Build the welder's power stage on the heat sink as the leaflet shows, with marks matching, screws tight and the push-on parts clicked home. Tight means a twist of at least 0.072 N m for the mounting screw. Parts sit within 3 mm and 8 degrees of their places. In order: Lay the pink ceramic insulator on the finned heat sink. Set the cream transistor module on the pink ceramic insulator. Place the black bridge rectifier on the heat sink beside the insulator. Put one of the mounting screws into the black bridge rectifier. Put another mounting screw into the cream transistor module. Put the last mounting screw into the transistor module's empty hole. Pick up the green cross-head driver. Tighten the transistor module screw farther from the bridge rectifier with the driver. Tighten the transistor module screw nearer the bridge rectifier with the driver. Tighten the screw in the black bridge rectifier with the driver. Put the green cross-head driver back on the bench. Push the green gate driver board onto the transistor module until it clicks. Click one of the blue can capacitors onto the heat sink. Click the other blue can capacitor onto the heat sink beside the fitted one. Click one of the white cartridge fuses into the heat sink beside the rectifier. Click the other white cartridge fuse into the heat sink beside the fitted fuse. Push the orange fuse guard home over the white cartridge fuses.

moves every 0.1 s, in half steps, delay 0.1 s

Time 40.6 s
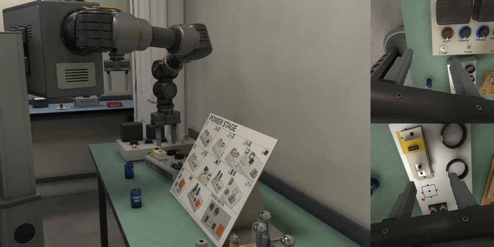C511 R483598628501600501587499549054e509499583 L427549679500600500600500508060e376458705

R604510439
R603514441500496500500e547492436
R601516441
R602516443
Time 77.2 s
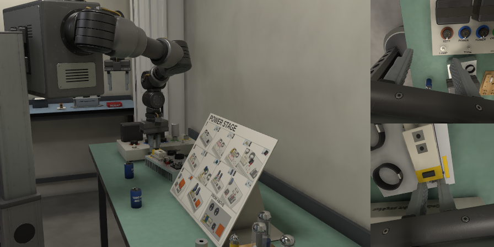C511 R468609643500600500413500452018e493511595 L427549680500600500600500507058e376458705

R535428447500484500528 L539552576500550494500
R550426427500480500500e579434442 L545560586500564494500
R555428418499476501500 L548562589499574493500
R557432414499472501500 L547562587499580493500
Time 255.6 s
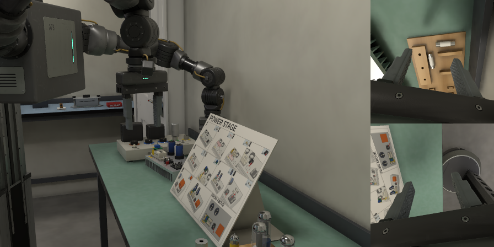C511 R475549474500600500412500453060e446459424 L530609644500600500599500511063e480511663

L522544508502462498500
L510528502502482500500
hold
hold
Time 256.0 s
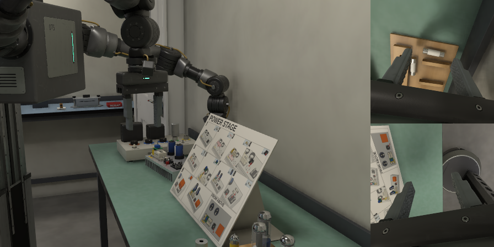C511 R475549474500600500412500453060e446459424 L534615645500600500596500528063e482516657

hold
hold
L500512502500500498490
L500524504
L500530504500500500500
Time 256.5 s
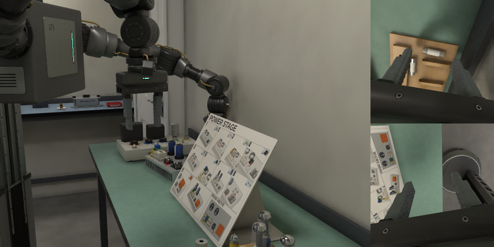C511 R475549474500600500412500453060e446459424 L534617646500600500596500528062e482518657

L502526502
L500516498
hold
hold
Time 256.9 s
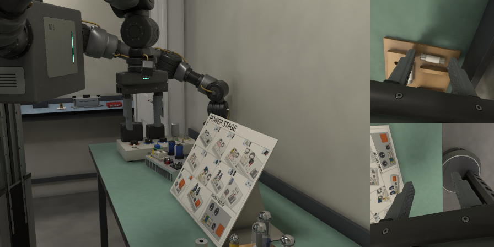C511 R475549474500600500412500453060e446459424 L534621646500600500596500528053e482520655

L500498502500500500460
L500498500500500500460
L500500500500500500460
L500500500500500500460
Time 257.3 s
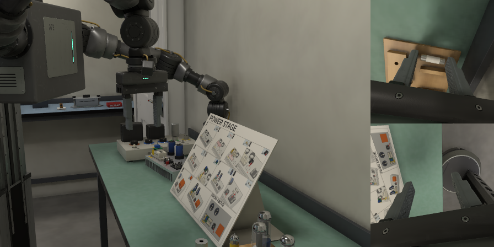C511 R475549474500600500412500453060e446459424 L534621646500600500596500528037e482520655

L500500500500500500490
L500500500500500500490
L500500500500500500490
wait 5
L500478500
L496452496
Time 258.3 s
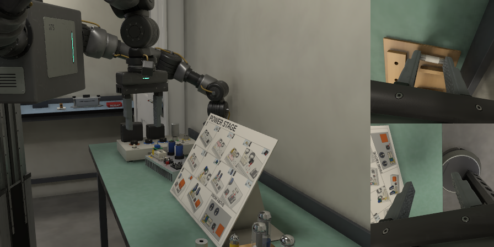C511 R475549474500600500412500453060e446459424 L534621646500600500596500528037e482520655

L486430484
L469422467e487448548
L451420449e487450546
L437422435
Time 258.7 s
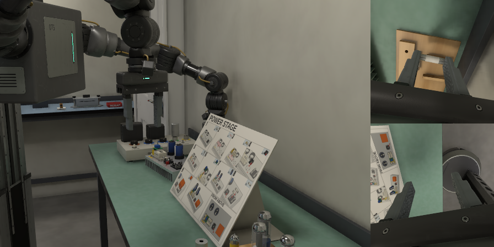C511 R475549474500600500412500453060e446459424 L530608642501600500596499528037e480510664

L430432424500510500500
L428440420500524498500e496456518
L430450422500550496500e502458506
L432458424500574492500e504454502
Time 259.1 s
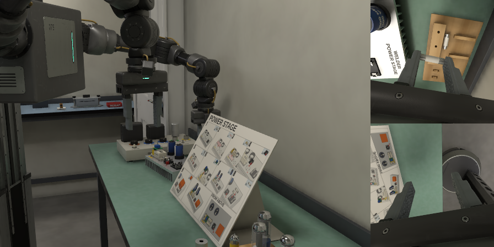C511 R475549474500600500412500453060e446459424 L517595628503600501598497518037e478503669

L436468427498590490500e506460496
L438480431496594490500e506470494
L441498433494592492500
L443520435494592492500
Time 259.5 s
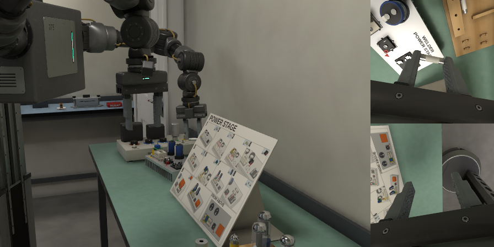C511 R475549474500600500412500453060e446459424 L505589614509600497592491461037e479497668

L453550447492588492500e496548498
L465572459492582492500
L480576478494558496500
L492564492496534498500
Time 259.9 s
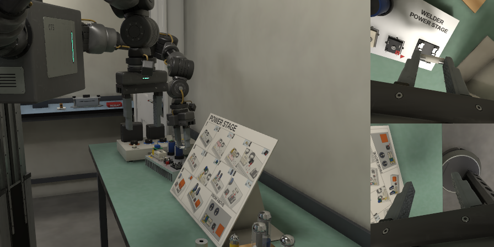C511 R475549474500600500412500453060e446459424 L497597605509599488560485422037e479504667

L498538498498514498500
hold
L500500500
hold
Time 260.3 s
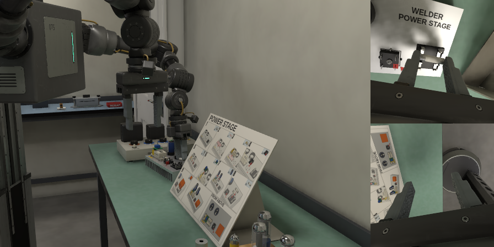C511 R475549474500600500412500453060e446459424 L496606604509599485547483414037e478510667

hold
hold
L502502500
L502502498
L500504498
